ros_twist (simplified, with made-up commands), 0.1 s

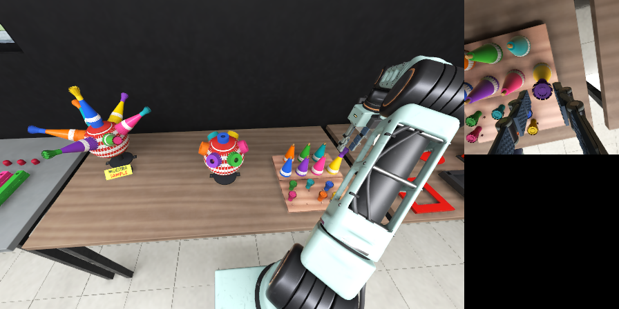R 499 -399 168, 0 0 -100, 2 -100 0, 40. Base. Camera 1 129 661, 70 -5 -71, -7 -100 0

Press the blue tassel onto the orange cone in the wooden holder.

twist: {linear: {x: -0.135, y: 0.068, z: 0.052}, angular: {x: 0.00, y: 0.00, z: 0.00}}
gripper: {position: 0.040}
cmd_vel: {linear: {x: 0.000, y: 0.000}, angular: {z: 0.00}}
